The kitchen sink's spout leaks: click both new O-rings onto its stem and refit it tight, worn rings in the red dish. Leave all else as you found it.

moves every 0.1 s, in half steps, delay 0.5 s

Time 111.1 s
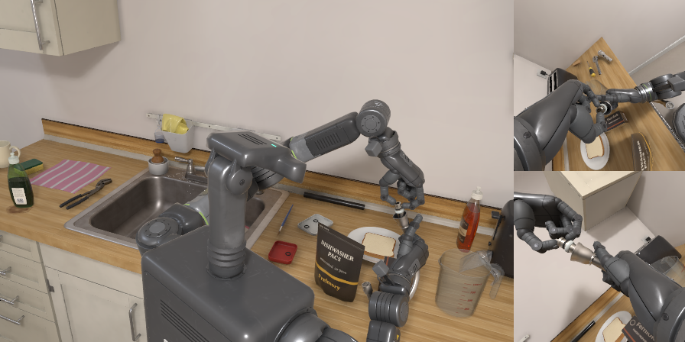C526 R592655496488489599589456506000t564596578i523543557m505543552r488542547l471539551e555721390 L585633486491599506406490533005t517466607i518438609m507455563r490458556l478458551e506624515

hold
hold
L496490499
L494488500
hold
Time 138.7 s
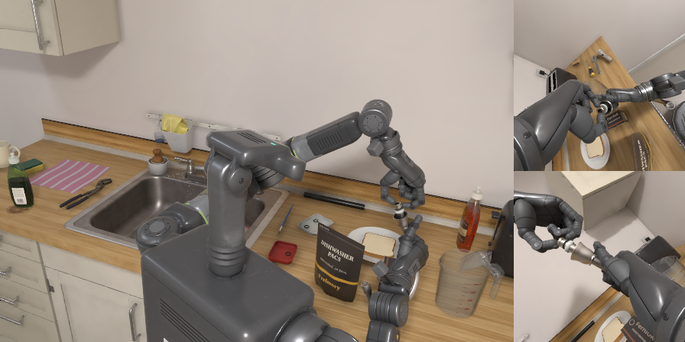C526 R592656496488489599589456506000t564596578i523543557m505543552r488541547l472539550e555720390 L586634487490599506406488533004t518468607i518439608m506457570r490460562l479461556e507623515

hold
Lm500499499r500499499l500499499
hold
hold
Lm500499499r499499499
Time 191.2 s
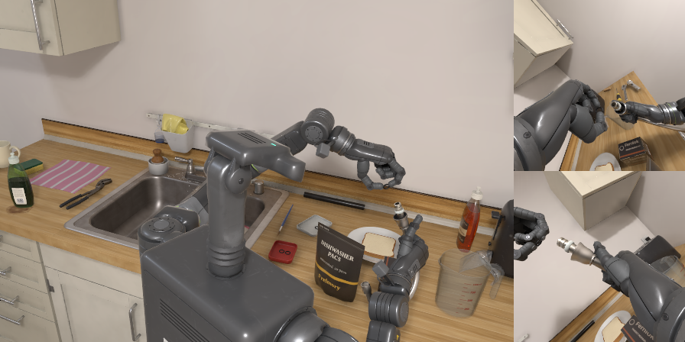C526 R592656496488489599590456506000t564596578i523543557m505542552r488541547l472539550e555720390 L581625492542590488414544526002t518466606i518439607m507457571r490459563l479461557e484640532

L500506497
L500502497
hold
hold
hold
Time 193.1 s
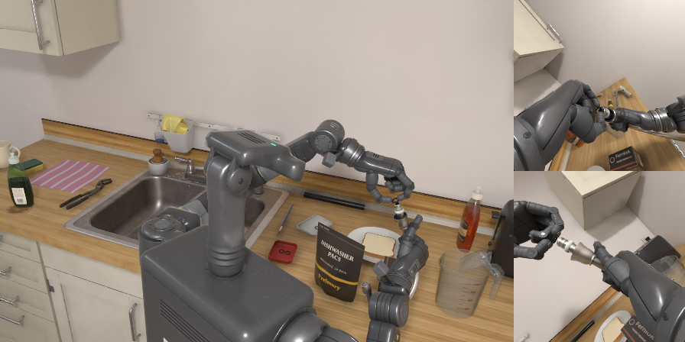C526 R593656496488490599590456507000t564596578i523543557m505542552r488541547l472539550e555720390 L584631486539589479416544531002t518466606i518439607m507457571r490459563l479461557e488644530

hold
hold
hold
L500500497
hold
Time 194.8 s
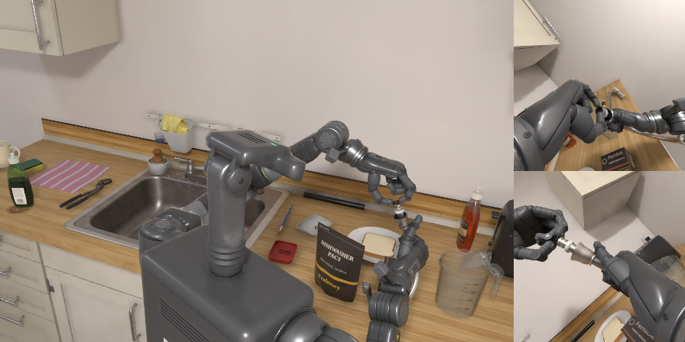C526 R592656496488489599590456506000t564596578i523543557m505542552r488541547l472539550e555720390 L585632486534590472415542531003t517466606i518439607m507457571r490459563l479461557e490646529

Li500499500
Lt500501500i500498500
Lt500501500
hold
Lt500501500m500500501r500500501l500500501
Lm500500502r500500502
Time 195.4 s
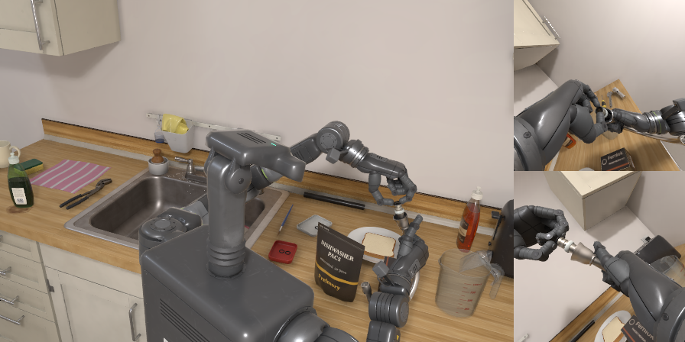C526 R593656496488489599590456507000t564596578i523543557m505542552r488541547l472539550e555720390 L585632486534590472415542531003t517466606i518439607m507457571r490459563l479461557e490646529

Lm500500502l500500502
Lm500500502r500500502
Lt500501500
hold
L497498500
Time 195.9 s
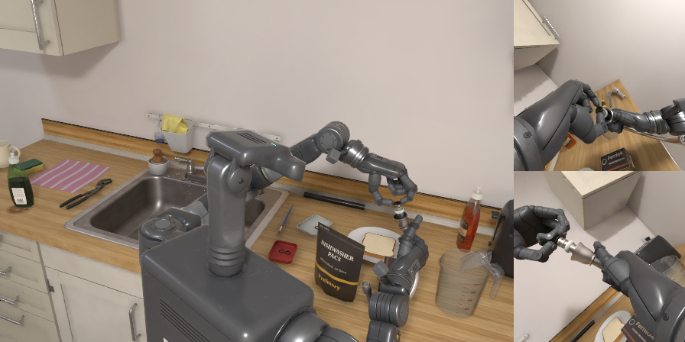C526 R592656496488489599589456506000t564596578i523543557m505542552r488541547l472539550e555720390 L585633486534590472415542531005t517468606i518437607m507457571r490459563l479461557e490646529

Lt500500501
hold
L497498497
hold
hold
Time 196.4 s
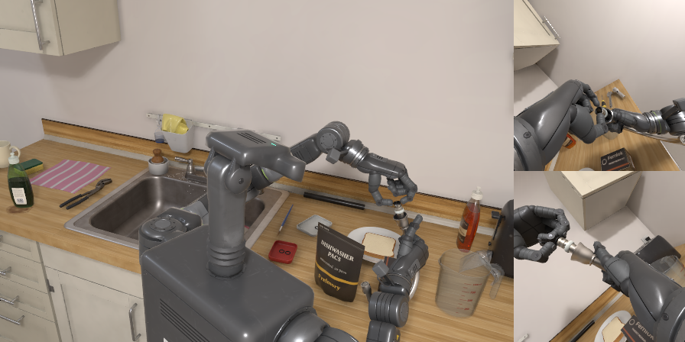C526 R592656496488489599589456506000t564596578i523543557m505542552r488541547l472539550e555720390 L585632486534590472415542531006t517468606i518437607m507457574r490459566l479461559e490646529

hold
hold
hold
L499498499
hold
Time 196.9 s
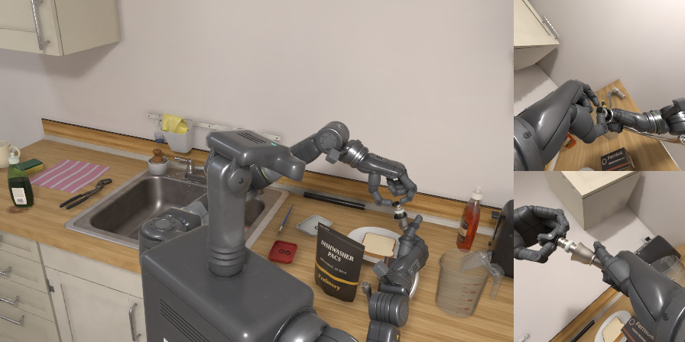C526 R592656496488489599590456506000t564596578i523543557m505542552r488541547l472539550e555720390 L585633486534590472415542531006t517468607i518437607m507457574r490459566l479461559e490646529

hold
hold
L500496497
hold
hold
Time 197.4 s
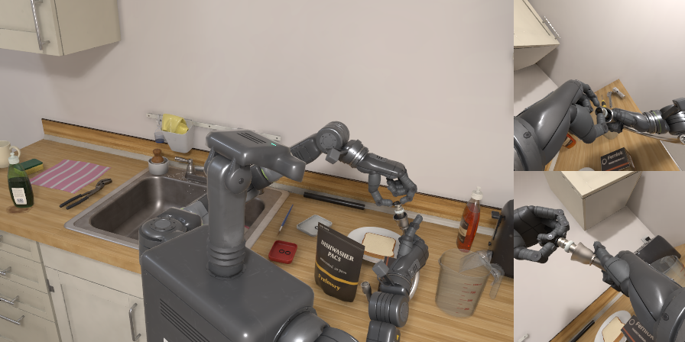C526 R592656496488489599590456506000t564596578i523543557m505542552r488541547l472539550e555720390 L585633486534590472415542531006t517468607i518437607m507457574r490459566l479461559e490646529

hold
hold
hold
Lt500500499
hold
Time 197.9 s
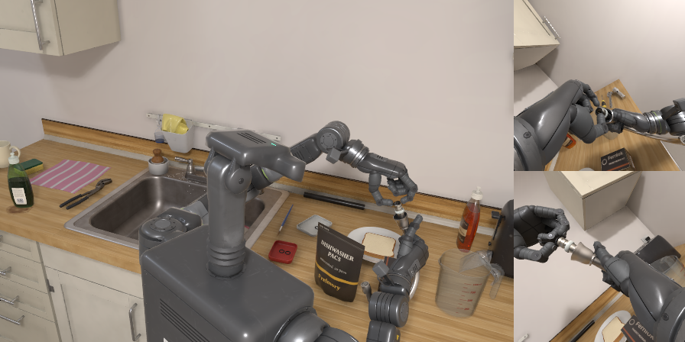C526 R593656496488489599590456507000t564596578i523543557m505542552r488541547l472539550e555720390 L586632486534590472415542531006t517469607i518437607m507457574r490459566l479461559e490646529

L497496500
hold
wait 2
Lt500497500i500502500
Lt500499500i500501500m500499499r500500499
Li500502500m500499501r500501500
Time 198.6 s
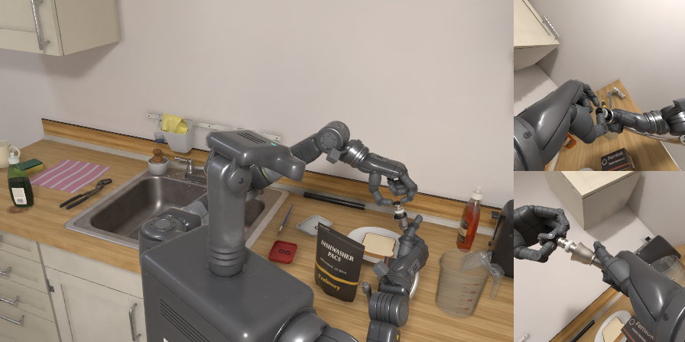C526 R592656496488489599590456507000t564596578i523543557m505542552r488541547l472539550e555720390 L586632486534590472415542531006t517469606i518437607m507457574r490459566l479461559e490646529

Li500501500
Lm500500499r500500499l500500499
Lt500498500m499500500r500500501l500500501
Lt500499500i500501500m500500499r500500499l501500500
Li500502500m500500501r500500501l501500501
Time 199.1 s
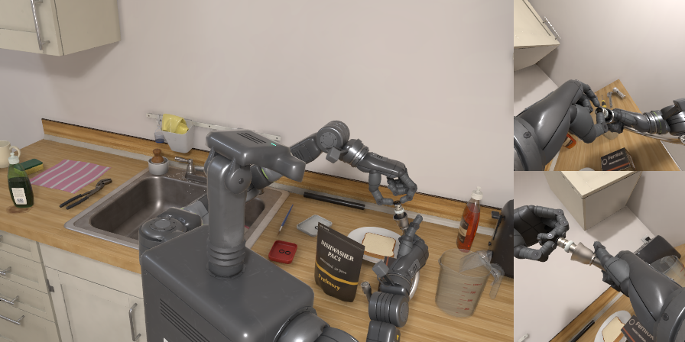C526 R592656496488489599589456506000t564596578i523543557m505542552r488541547l472539550e555720390 L585632486534590472415542531004t517467606i518438607m507457573r490459566l479461559e490646529

Li500501500
Lm500500499r500500499l500500499
Lm500500501r499500500l500501500
Li500501500m500500499r500500499l500500499
Lt500499500m500500499r500500499l500500499
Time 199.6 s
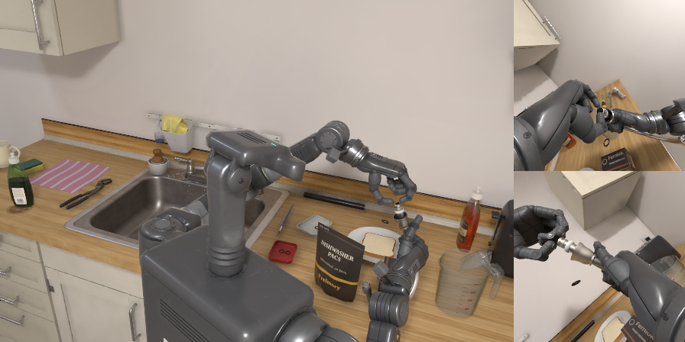C526 R592656496488489599590456506000t564596578i523543557m505542552r488541547l472539550e555720390 L585632486534590472415542531004t517466606i518439607m506456573r490460566l479461559e490646529

Lm500500498r500499498l500499498
Lm500500501r500500501l500500501
Li500501500m500500501r500500501l501500500
Lm500500499r500500499
Lm500500501r500500501l500500501
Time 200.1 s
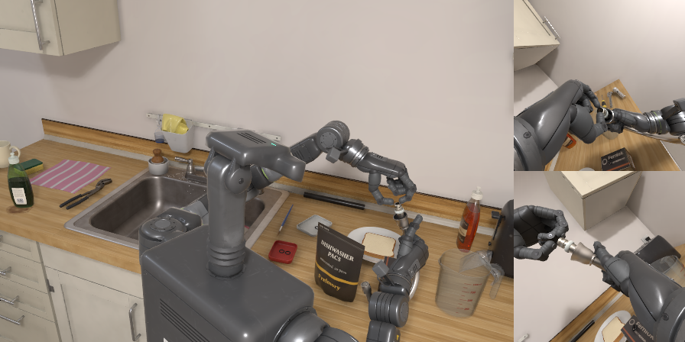C526 R592656496488489599590456506000t564596578i523543557m505542552r488541547l472539550e555720390 L585632486534590472415542531003t517466606i518440608m507456574r490460565l479461559e490646529

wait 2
L496492499t500504501i499495500
L492486500
R502496490500500503500 L489478506500498500500
R506494477500500506500 L490476513500494503500
R515492461501500513500 L493484527501486507500
R523490444504500518500 L498498538504478513500
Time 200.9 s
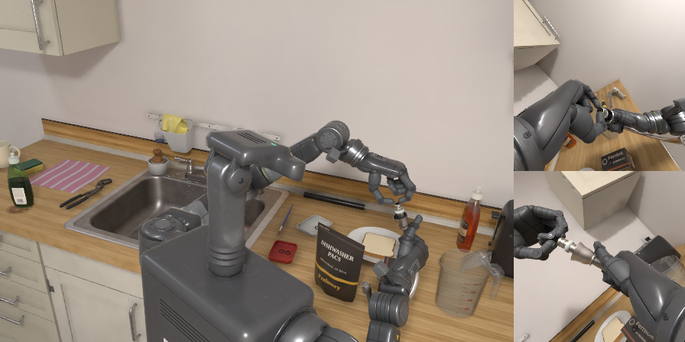C526 R592656496488489599590456506000t564596578i523543557m505542552r488541547l472539550e555720390 L585632486534590472415542531001t517465606i518442608m507457574r490460566l478461560e490646529

R529488427505500523500 L506516552505470517500
R534486417507500527500 L513530560507464518500
R534486414508500528500 L519546554507460518500
R534486414507500527500e508496439 L525556546507460518500
R531486423507500524500e512492441 L531570531507460521500
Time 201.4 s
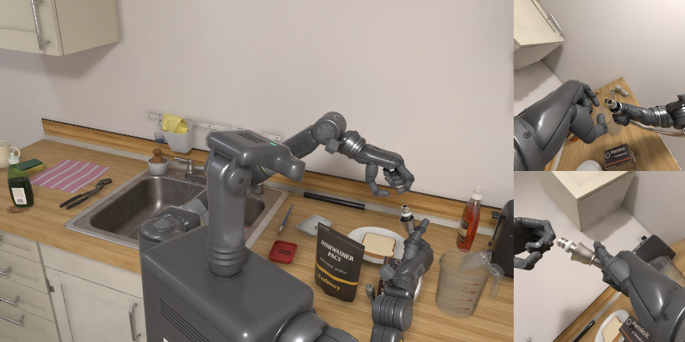C526 R595655491488487598592462506000t564596578i523543557m505542552r488541547l472539550e555721387 L584628490533591474412539525007t517469607i518437608m507457574r490460566l478461560e489642530

R526488435505500520500e509492449 L537580520507458521500
R518492455504500516500e503494466 L538586513507458521500
R509494472501500510500e503498480 L537586509508462520500
R503494486e502500490 L531584509507468516500
Re501500496 L524578507504474513500
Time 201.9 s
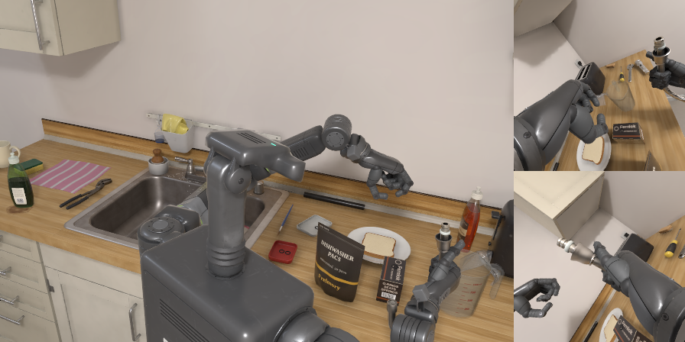C526 R604652469492478597599484504000t564596578i523543557m505542552r488541547l472539550e556721373 L588640505523597489403522495007t517469607i518437608m507457574r490460566l478461560e488638530

R497496500500500500500 L513570504503482509500
R496498501 L506566500503488506500
L503558500503492503500
L500548500501494501500e506514497
L499534499501496501500e506508497
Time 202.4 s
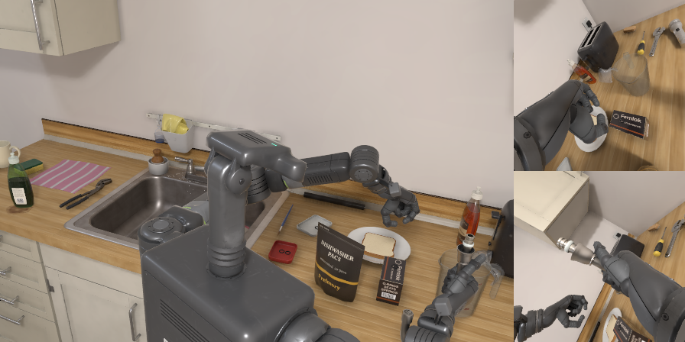C526 R608651460495474597600494504000t564596578i523543557m505542552r488541547l472539550e557719365 L598663508507600499407507464007t517469607i518437608m507457574r490460566l478461560e498639524

L499520499
hold
L497500500500500500500
hold
hold
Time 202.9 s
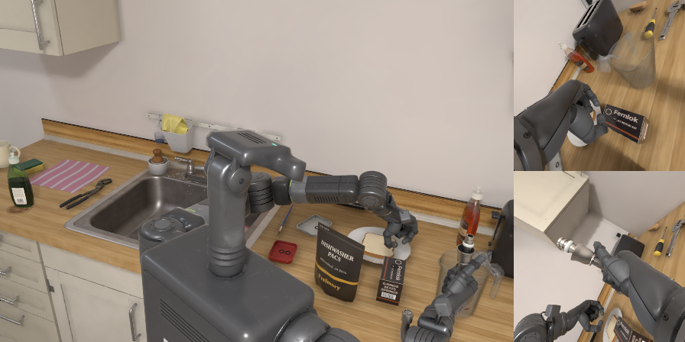C526 R608651460495474596600494504000t564596578i523543557m505542552r488541547l472539550e557719365 L599679509502600501411503455007t517469607i518437608m507457574r490460566l478461560e502645522

hold
hold
R496496501
L496498501
hold
R494498500
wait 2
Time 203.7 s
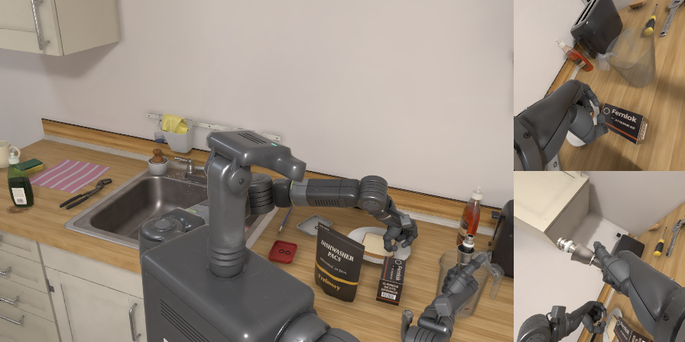C526 R608651460495474596600493504000t564596578i523543557m505542552r488541547l472539550e557720365 L600680509502600502411503455007t517469607i518437608m507457574r490460566l478461560e502646521

R497496500 Le499488501
Le496468504
Le496454504
Le494450503
Le494446500
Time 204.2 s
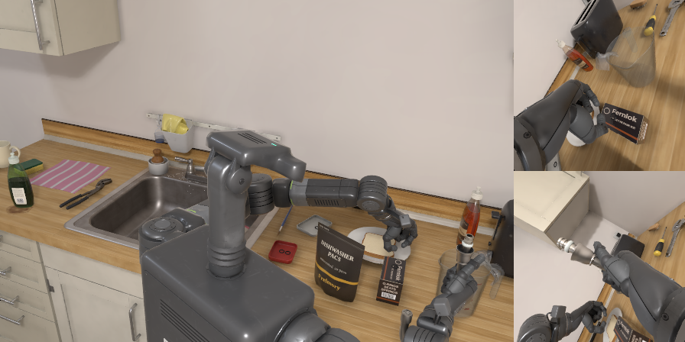C526 R608651461495474596600494504000t564596578i523543557m505542552r488541547l472539550e557720365 L600681509502600502411503455007t517469607i518437608m507457574r490460566l478461560e502646521

Le497452497
hold
hold
hold
L497502500
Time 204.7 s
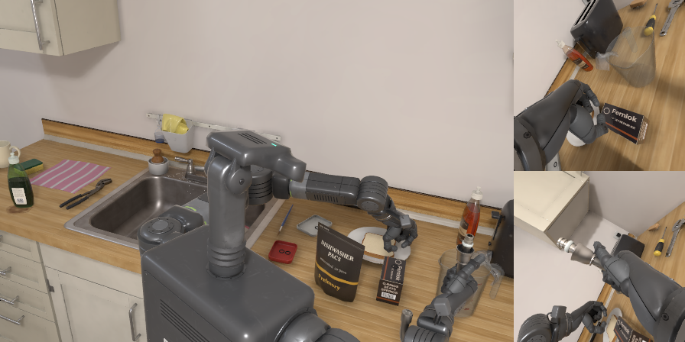C526 R608651461495474596600494504000t564596578i523543557m505542552r488541547l472539550e557720365 L600681509502600502411503455007t517469607i518437608m507457574r490460566l478461560e501638522

L497508500
L496520499
L496528499
L496536501
L496538501
L497536500
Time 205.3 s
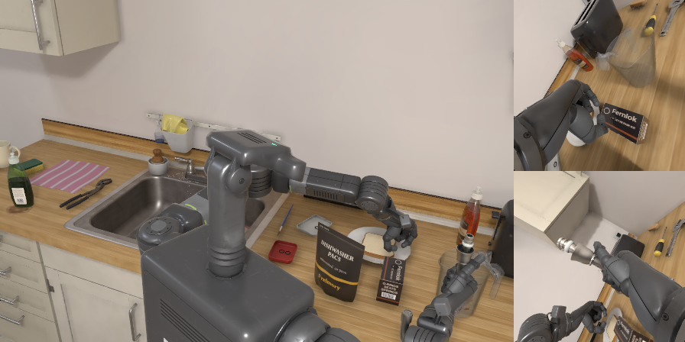C526 R608651461495474596600494504000t564596578i523543557m505542552r488541547l472539550e557719365 L600681509502600502411503455007t517469607i518437608m507457574r490460566l478461560e501633522

L497534500
L497524500
L497516500
L497504500
hold
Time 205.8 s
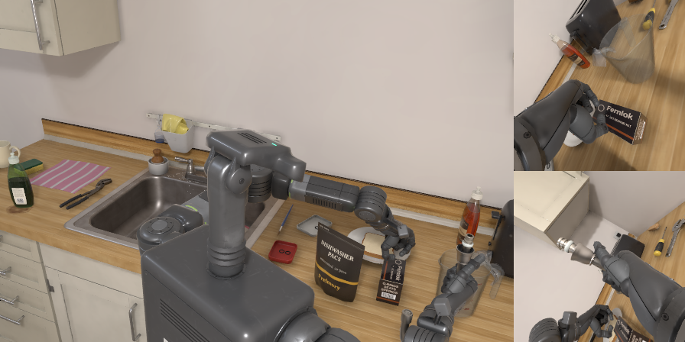C526 R608651461495474596600494504000t564596578i523543557m505542552r488541547l472539550e557719365 L599689509502600502411503455007t517469607i518437608m507457574r490460566l478461560e501637522

hold
L497498497t500502500i500498500
L497500497
L497502497e506494497
L499502499
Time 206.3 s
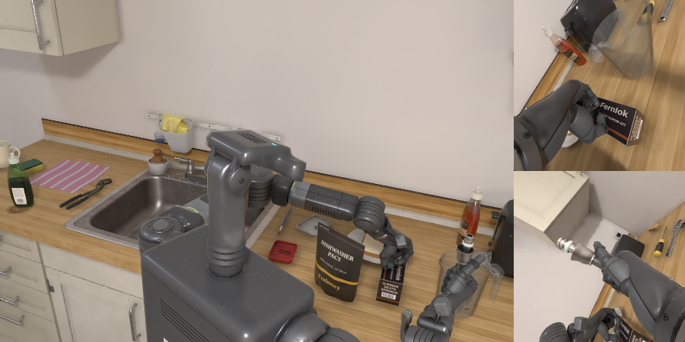C526 R608651461495474596600494504000t564596578i523543557m505542552r488541547l472539550e557719365 L599695509502600502411502455007t517469607i518437608m507457574r490460566l478461560e501641522

L497500500
L497502500
hold
hold
Lt500501500
Lt500497500i500503500
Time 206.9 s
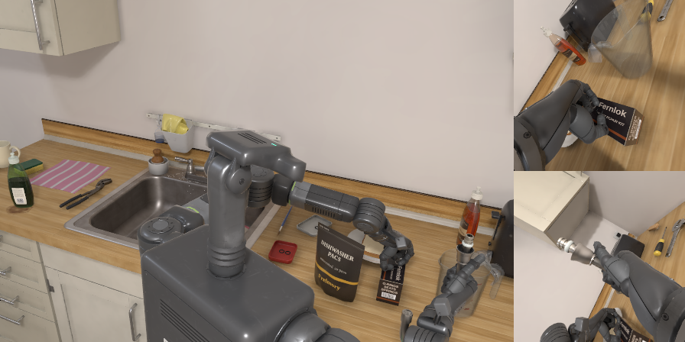C526 R608651461495474596600494504000t564596578i523543557m505542552r488541547l472539550e557720365 L600696508502600502411503455010t517471607i518435608m507457574r490460566l478461560e501640522

L497500500499500501500t500495500i500505500
L497500500499500504500
Li500504500
Lt500500501i500500501
Lt500503500i500501500m500500499r500500499l501500499
L496500499m500500498r500500498l501500498
Lt500501500i500502500
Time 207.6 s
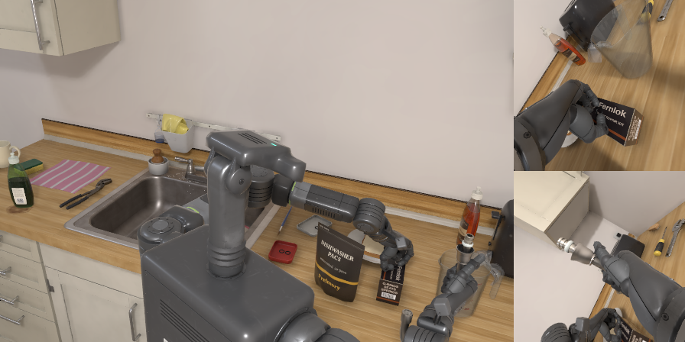C526 R608651461495474596600493504000t564596578i523543557m505542552r488541547l472539550e557720365 L600696508502600501411502455008t517470606i518436608m507457574r490460566l478461560e501640522

Lt500499500m500500498r500499498
Ll500500499
hold
Li500501500
L497498500i500499500m499500501
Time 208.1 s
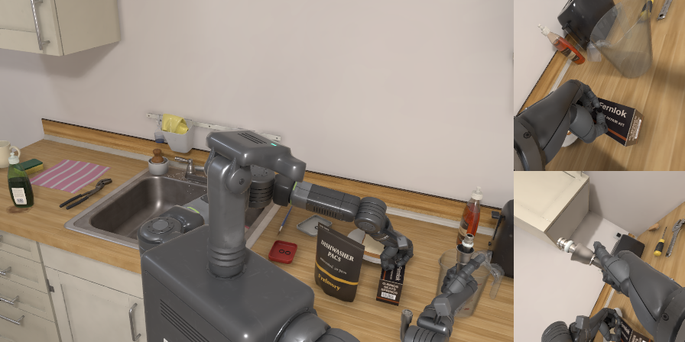C526 R608651461495474596600493504000t564596578i523543557m505542552r488541547l472539550e557720365 L600696509500600501411501455005t517468606i518440607m507456573r490460565l479461559e502640522

L497496500t500501500i499497500m499500502r500500502l500500502
Lt500502500i499495500
L497494500m500500502
L496494501r500501501
hold
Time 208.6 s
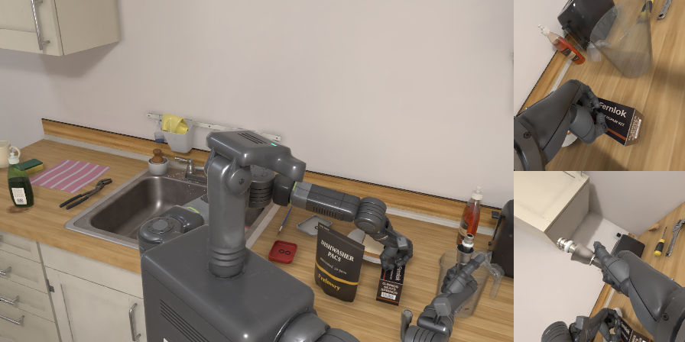C526 R608651461495474596600493504000t564596578i523543557m505542552r488541547l472539550e557720365 L599696508500600501411501455004t517467606i518441607m507456571r490459563l479461557e502640522

L496496501
L496496501
L496498501
L496500501
hold
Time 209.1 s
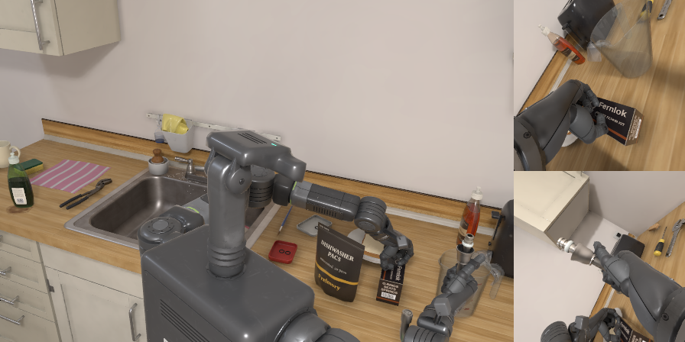C526 R608651461495474596600494504000t564596578i523543557m505542552r488541547l472539550e557720365 L599696509500600501411500455008t517469606i518436607m506457574r490459565l478461559e502640522

hold
hold
L496494499
L494490500
L493488501
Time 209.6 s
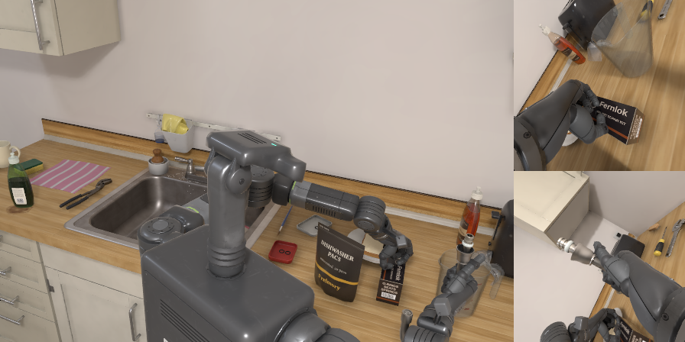C526 R608651461495474596600493504000t564596578i523543557m505542552r488541547l472539550e557720365 L599696509500600501411501455008t517469606i518436607m506457574r490460566l479461559e501640522

L493490501
L493492501
hold
hold
hold
L496498501
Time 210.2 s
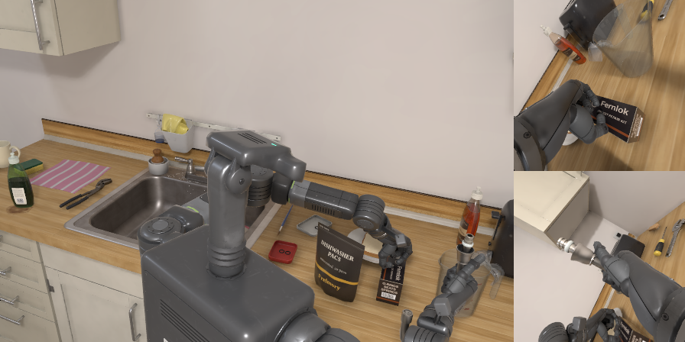C526 R608651461495474596600493504000t564596578i523543557m505542552r488541547l472539550e557720365 L598695509500600501411501455008t517469606i518436607m506457574r490460566l479461559e501639522

L496500504
L497502506
L497504506
L497504503
L496504501
L497504500
hold
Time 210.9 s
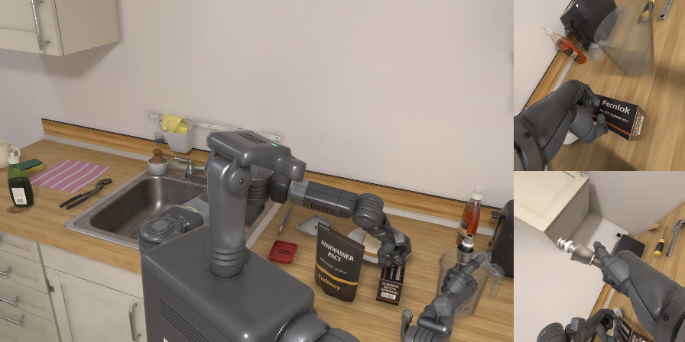C526 R608651461495474596600494504000t564596578i523543557m505542552r488541547l472539550e557720365 L598694510500600501411501455008t517469606i518436607m506457574r490460566l479461559e500639523

hold
hold
L497498497i500500501
L499498496
L497498494
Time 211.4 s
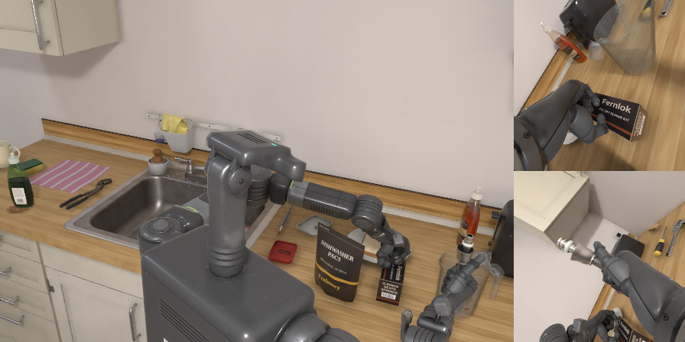C526 R608651461495474596600493504000t564596578i523543557m505542552r488541547l472539550e557720365 L598696511500600501411500455008t517469606i518436607m506457574r490460566l479461559e500640523

L497498494
hold
L499500499
hold
hold
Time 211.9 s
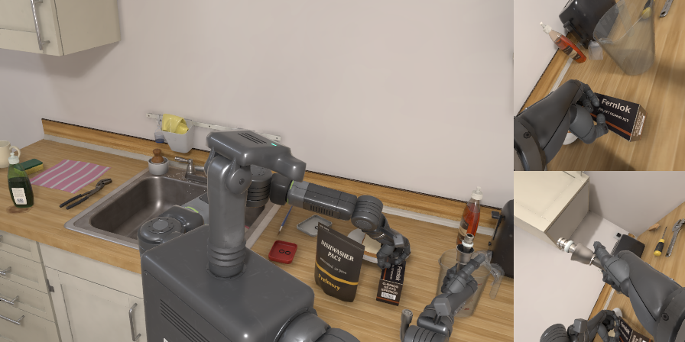C526 R608651461495474596600493504000t564596578i523543557m505542552r488541547l472539550e557720365 L598696510500600501411501455008t517469606i518436608m506457574r490460566l479461559e500640523

hold
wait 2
Lt500495500i500505500
L497498500500500497500t500499500i500501500m500500499r500500499
Lt500499500i500501500m500500498l500500499
Lr500499498
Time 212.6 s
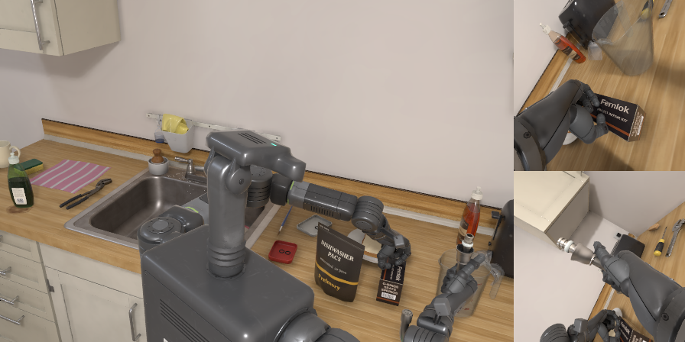C526 R608651461495474596600493504000t564596578i523543557m505542552r488541547l472539550e557720365 L598696510500600501411501455008t517469606i518437608m506457574r490460566l479461559e500640523

Lm500500498l501500498
Li500501500
Lt500499500r500500499
hold
hold
hold
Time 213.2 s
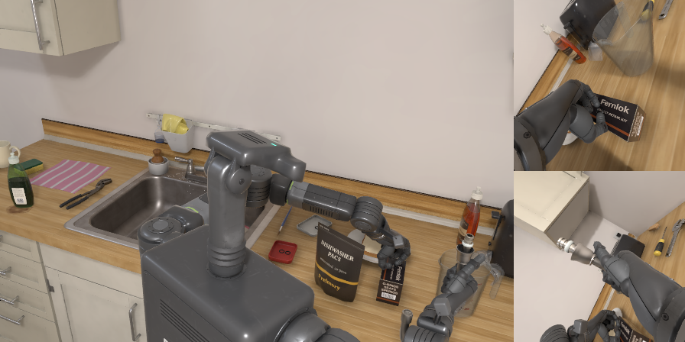C526 R608651461495474596600493504000t564596578i523543557m505542552r488541547l472539550e557720365 L598696510501600501411502455004t517467606i518439607m506457572r490460565l478461558e500640523

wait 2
L497496500
hold
L497494500
L497492500
L497490500
L496490499
L497490497
L499492499
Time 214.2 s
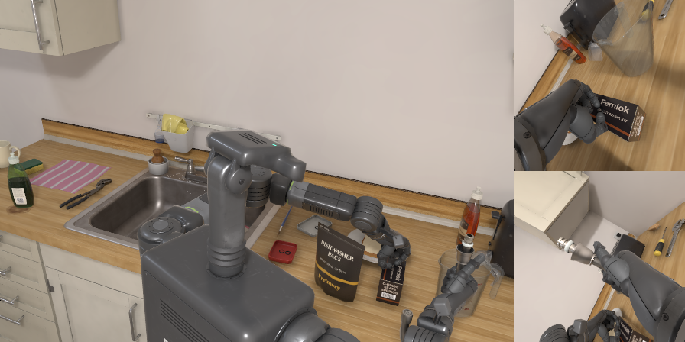C526 R608651461495474596600493504000t564596578i523543557m505542552r488541547l472539550e557720365 L598696510501600501411502455004t517467606i518439608m506457571r490459563l479461557e500640523

hold
hold
hold
L497492500
L497482500
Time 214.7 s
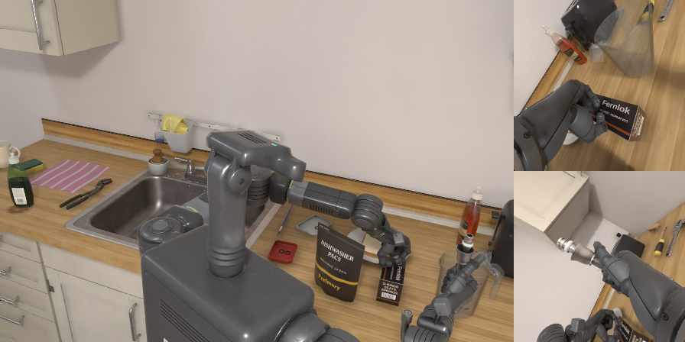C526 R608651461495474596600493504000t564596578i523543557m505542552r488541547l472539550e557720365 L598694509501600501411502455004t517467606i518439608m506457571r490459563l479461557e500640523

L497468500
L494456500
L494436500500506500500e493466501
L493420501500512500500e489458503
L491402506500516500500e489454503
L489392506500522500500e483458503
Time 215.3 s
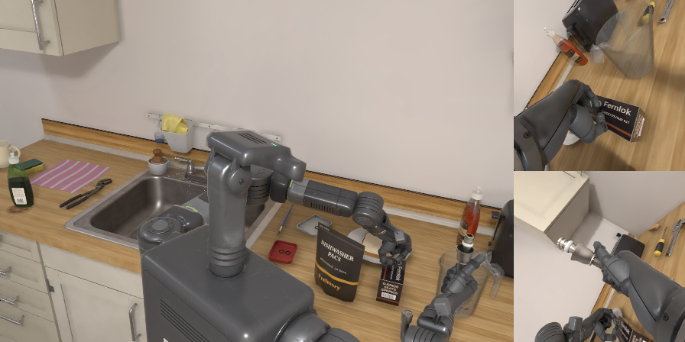C526 R608651461495474596600494504000t564596578i523543557m505542552r488541547l472539550e557720365 L598692509501600501411502455004t517467606i518439608m506457571r490459563l479461557e500639523

L489384503500526500500i500501499e487456498
R496498501 L487386498500528500500e494458494
R491498511 L487384490500530500500e496456490
R486498522499498501500 L486386483500534500500i500501500e500458486
R474498542499496501500 L488386476499536499500e509460480
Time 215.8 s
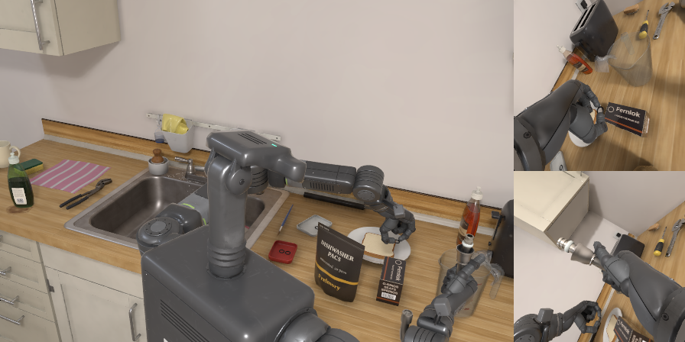C526 R608651461495474596600494504000t564596578i523543557m505542552r488541547l472539550e557720365 L597672510501600501407502463004t517467606i518439608m506457571r490459563l479461557e498630523

R465500559497494500500 L488390473499536499500e513462476
R457502576497492500500e499502554 L488394467500536500500e517460469
R454502584499490501500e515496547 L486408460500534500500e520462466
R452502586500490500500e525492543 L488434448500532500500
R454502584500490500500e529488541 L491458436500530500500
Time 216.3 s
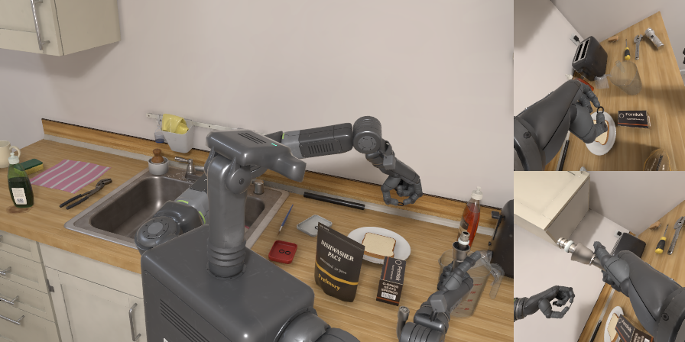C526 R606651464494474596600494505000t564596578i523543557m505542552r488541546l472539550e556720368 L595643508502600500400502490004t517467606i518439607m506457571r490459563l479461557e496619522

R458504577497492500500e522490543 L494486436500524500500
R462502567497492500500e507494547 L494504442500518500500
R470500549e498498538 L495516460500512500500
R478498532497496500500 L495520477497508500500
R489496514 L496522490
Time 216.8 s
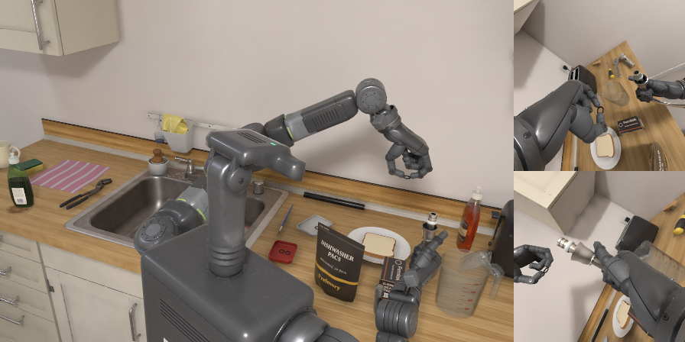C526 R595652485486474596599494512000t564596578i523543557m505542552r488541546l472539550e557720381 L592620497502600499402502521004t517467606i518439608m506457571r490459563l479461557e500609514

L496522496
R499498499500500500500 L499516499
L499508499
L497502500
hold
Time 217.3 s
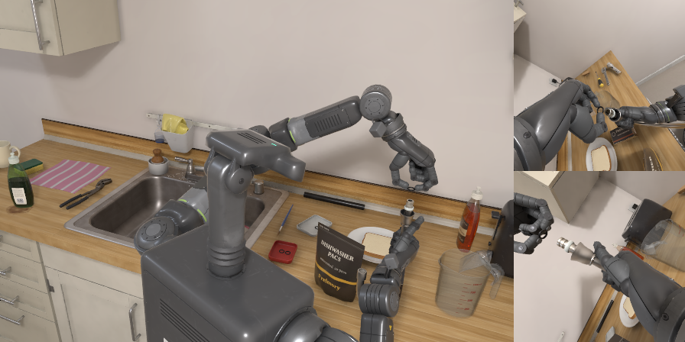C526 R588653499482474595598494517000t564596578i523543557m505542552r488541546l472539550e559719391 L592623486502600498406502534004t517467606i518439608m506457571r490459563l479461557e502611513

hold
hold
L500500497504498499500
L501502499506498497500t500499499
L501504499506498497500
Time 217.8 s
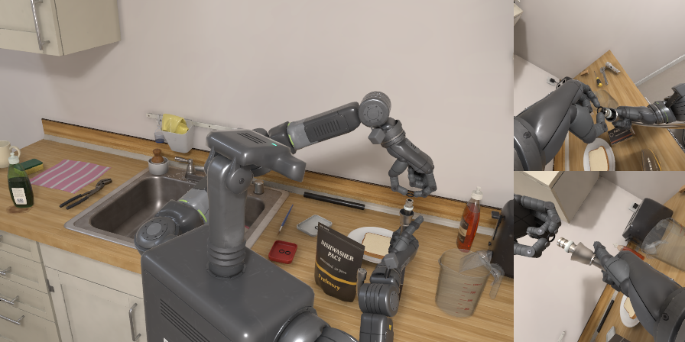C526 R588653499481474595598494517000t564596578i523543557m505542552r488541546l472539550e558719392 L592626486502600498406502534004t517467606i518439608m506457571r490459563l479461557e502613515

L501506499504498499500
L501508499
L501506499
hold
hold
L497498497
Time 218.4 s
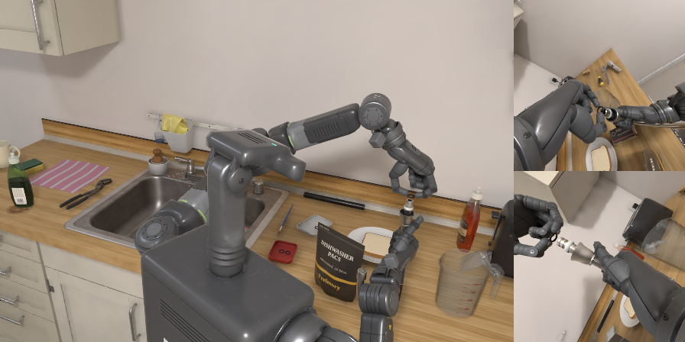C526 R588653499481474595598494517000t564596578i523543557m505542552r488541546l472539550e558719392 L592627486503600502405502533003t517466606i518439608m506457571r490459563l479461557e501613515

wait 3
L496498499501500499500
L494498500500500497500
L493498501500500497500
L493498501500500497500
L494498500500500497500t500499500
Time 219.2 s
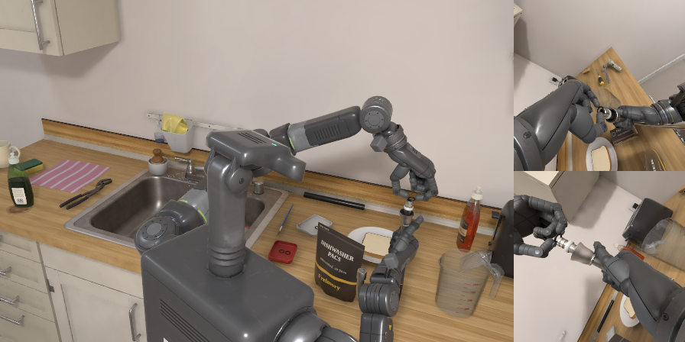C526 R588653499481474595598494517000t564596578i523543557m505542552r488541546l472539550e558719392 L593629486503600502405502532003t517466606i518439608m506457571r490459563l479461557e502613515

hold
hold
hold
hold
L497500497
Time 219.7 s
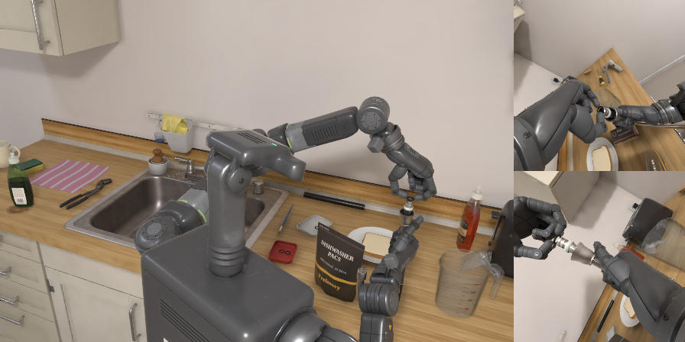C526 R588653499481474595598494517000t564596578i523543557m505542552r488541546l472539550e558719392 L592629486505600503405504532003t517466606i518439608m506457571r490459563l479461557e501614516

hold
hold
hold
L499500499
L497500500
L497500500
